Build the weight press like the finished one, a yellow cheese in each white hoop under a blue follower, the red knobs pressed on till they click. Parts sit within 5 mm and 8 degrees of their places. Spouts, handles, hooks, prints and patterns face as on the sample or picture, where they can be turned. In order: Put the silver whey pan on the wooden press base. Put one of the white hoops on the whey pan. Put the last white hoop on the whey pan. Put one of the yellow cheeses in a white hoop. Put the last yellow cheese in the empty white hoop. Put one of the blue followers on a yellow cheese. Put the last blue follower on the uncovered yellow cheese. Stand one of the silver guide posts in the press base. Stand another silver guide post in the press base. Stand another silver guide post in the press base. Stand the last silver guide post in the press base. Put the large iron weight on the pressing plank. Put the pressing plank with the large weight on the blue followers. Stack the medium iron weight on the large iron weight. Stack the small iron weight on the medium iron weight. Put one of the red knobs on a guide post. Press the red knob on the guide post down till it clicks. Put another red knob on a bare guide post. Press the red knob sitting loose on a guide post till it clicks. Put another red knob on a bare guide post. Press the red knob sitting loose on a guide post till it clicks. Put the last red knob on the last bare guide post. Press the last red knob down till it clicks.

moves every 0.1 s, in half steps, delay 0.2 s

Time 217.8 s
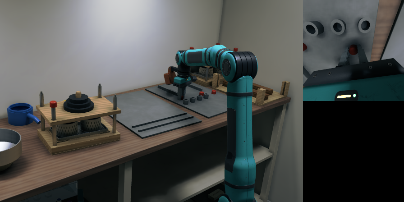C521 R551683740500600500436500423024

R425426435
R405430420
R396436412
R392442408
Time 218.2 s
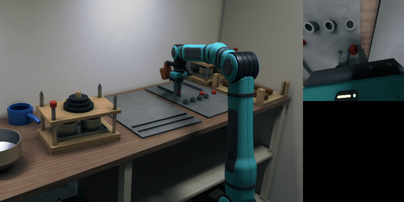C521 R541672732500600500436501423024

R391446406
R390450405
R390450405
R390452405
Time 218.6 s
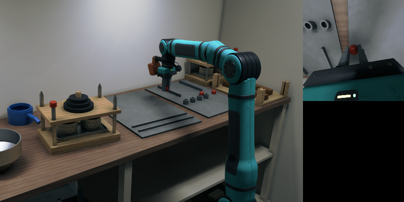C521 R524663718500600501436501423024

R388452406
R388454406
R388454406
R390454404
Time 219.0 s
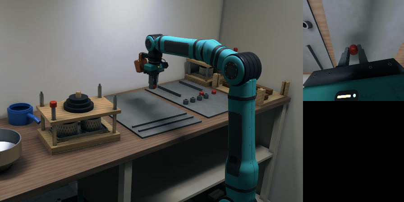C521 R506656703500600501436501423024

R390452405
R390454404
R389454407
R389454407
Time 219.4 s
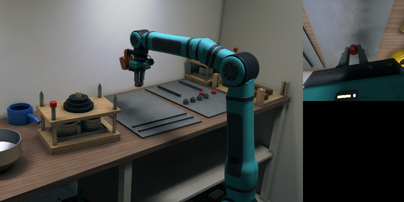C521 R488649688500600501436501423024

R389454407
R390454404
R391454403
R390454404
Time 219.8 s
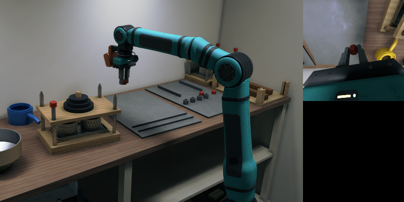C521 R470642674500600501436501423024

R391454406
R390456405
R390462405
R388470403
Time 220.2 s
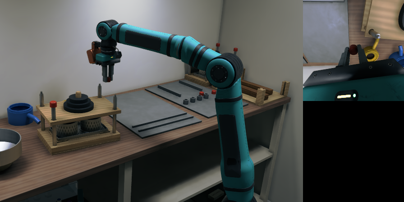C521 R452635659500600501436501423024

R387476401
R387480401
R384480401
R387482401
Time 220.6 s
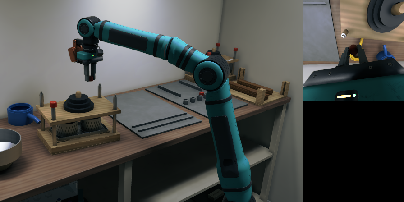C521 R434631644500600501436501423024

R385482403
R387482401
R387484401
R391488403
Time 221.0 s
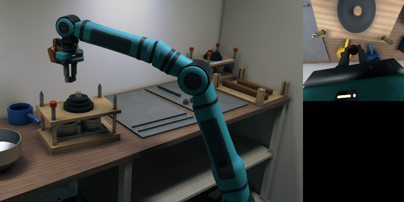C521 R415628629500600501436501423024

R397494411
R420502429
R444510451
R470514470
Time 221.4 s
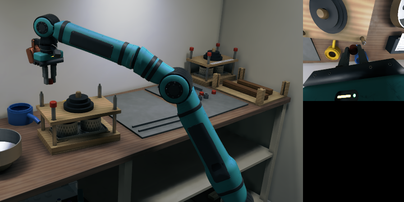C521 R399628615500600501436501423024

R487514485
R496510493
hold
hold
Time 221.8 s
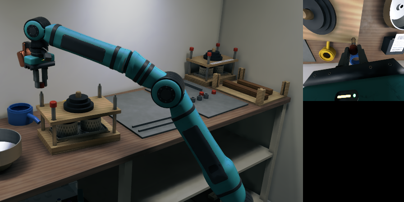C521 R394630611500600500436500423024

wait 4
R506496501
hold
R507496499
hold
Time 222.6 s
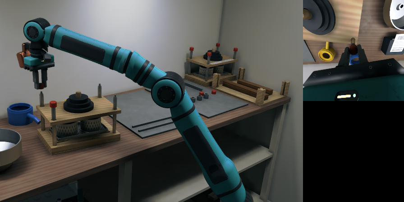C521 R394631611500600500436500423024

hold
hold
hold
R503512500
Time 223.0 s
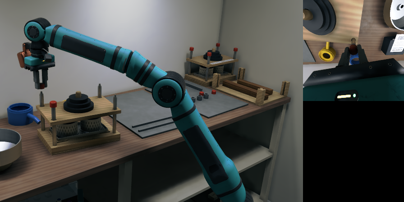C521 R395631611500600500436500423024

R503524500
R503532500
R503528500
hold
hold
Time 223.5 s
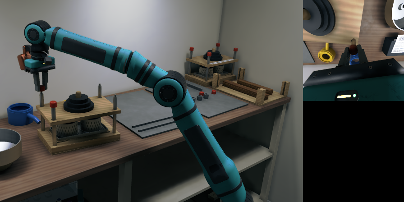C521 R395634611500600500436500423024

hold
hold
hold
R503498497500500500510
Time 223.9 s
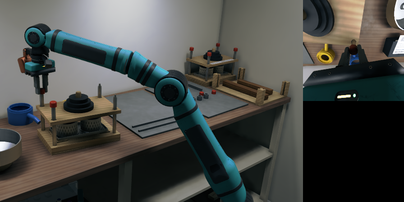C521 R395636611500600500436500423024

R503498497500500500509
hold
hold
R503490500
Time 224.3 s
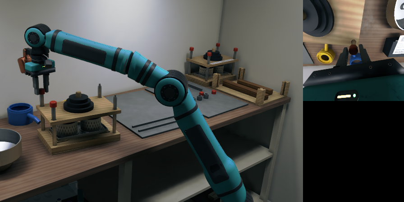C521 R395636611500600500436500423033

R503478500
R503470500
R503468500
R503472497
R503478497
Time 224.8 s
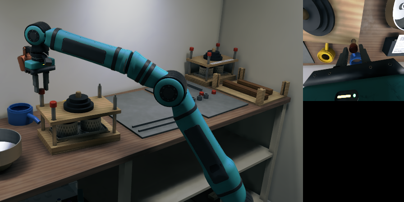C521 R395633611500600500436500423033

R503484497
hold
hold
hold
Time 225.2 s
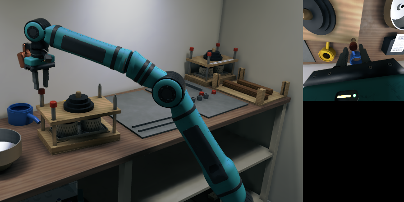C521 R395631611500600500436500423033

R503496500500500500467
hold
hold
hold
R503496497
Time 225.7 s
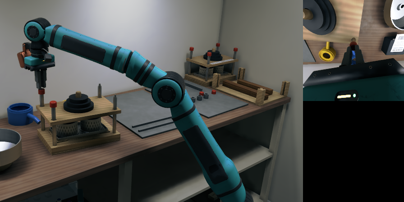C521 R395631611500600500436500423000

hold
R503500497
R504508499
R503510500
hold
R502502499
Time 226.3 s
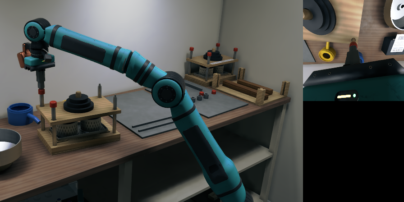C521 R395631611500600500436500423000

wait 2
R502512499
R500524500
R499534498
R497542500500500500500
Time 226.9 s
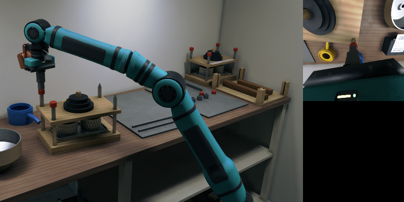C521 R395632611500600500436500423000

hold
hold
R496530501
R497520500
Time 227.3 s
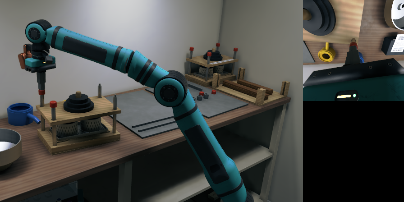C521 R395632611499600500436499423000

R500510500
R502502499
hold
hold
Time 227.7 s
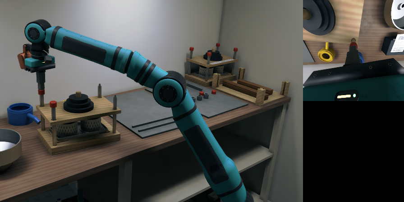C521 R395632611500600500436500423000

hold
R504502499
hold
hold
R516482510
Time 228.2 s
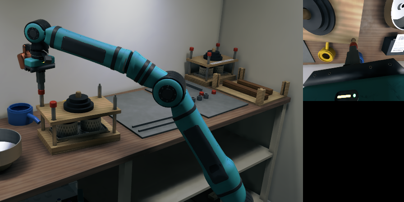C521 R395632611500600500436500423000

R535464523
R565460547
R593470568
R610488585
R617498590
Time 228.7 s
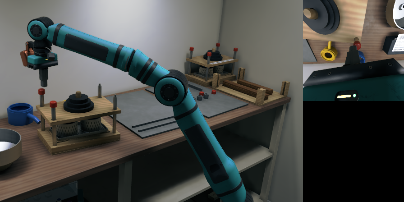C521 R400628616500600500436500423000

R619504593
R621506592500500500510
R621506592500500500507
R621506592
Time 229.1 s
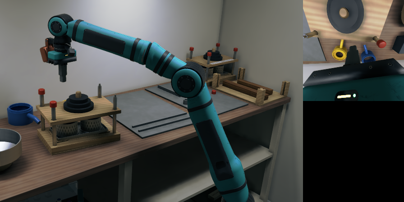C521 R418628630500600500436500423000

R622506594503500500505
R622506594503500500508
R622508594
R621512592500500500503
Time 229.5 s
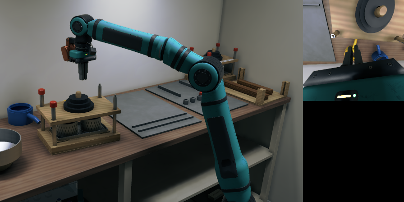C521 R437630645500600500436500423012

R621516592
R621520592502500499504
R619522591502500499500
R618524592502500499504
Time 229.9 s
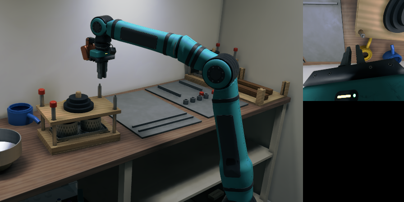C521 R455632660499600499436499423019

R618526592
R618528592502500499503
R618528592
R618528592500500500504
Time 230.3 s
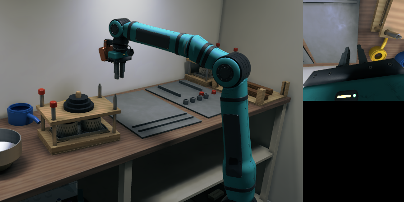C521 R474636675500600500436500423026

R620528591
R619528591500500500503
R620528590
R620528590502500499504
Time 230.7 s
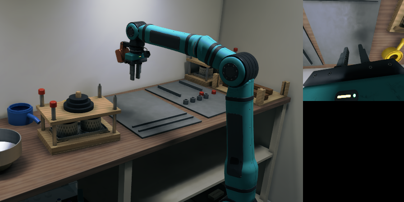C521 R492642689500600499436499423033

R619528593
R618528592503500500503
R618528592
R618528592502500499503
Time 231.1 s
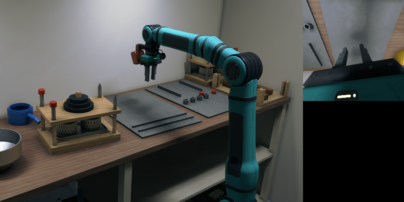C521 R511646704500600499436499423040

R618528592
R618530592
R617532590
R617532590
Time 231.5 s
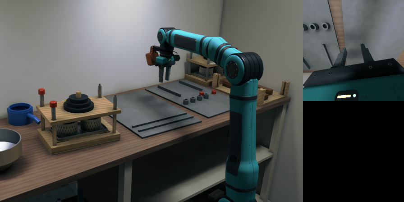C521 R529651719499600500436499423043

R615532592
R617534590
R617536590
R615538589
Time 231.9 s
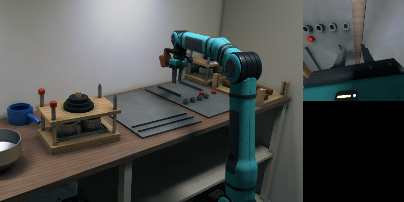C521 R547657733500600500436499423043

R614538590
R613540589
R607544585
R600546576
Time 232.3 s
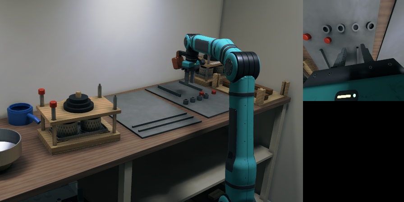C521 R565663748500600500436499423043

R578544560
R555538541
R531530521
R513522510
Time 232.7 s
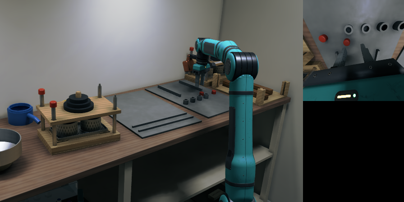C521 R580670760500600500436499423043

R504512502
R500506500
hold
hold
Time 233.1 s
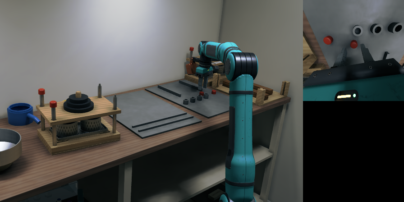C521 R583674762500600500436500423043

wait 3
R497498497
R496498495
hold
R496496495
hold
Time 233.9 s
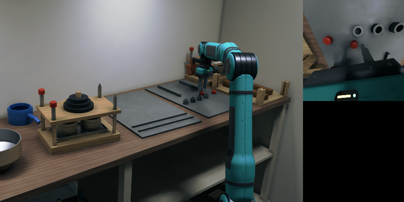C521 R583675762500600500436500423043

hold
hold
R500518497
R500540497
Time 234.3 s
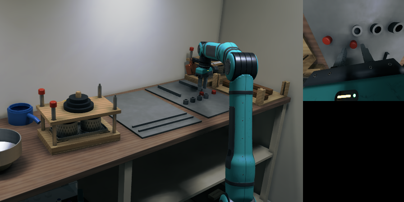C521 R583675762500600500436500423043

R500550497
R500544497
R499528496
hold
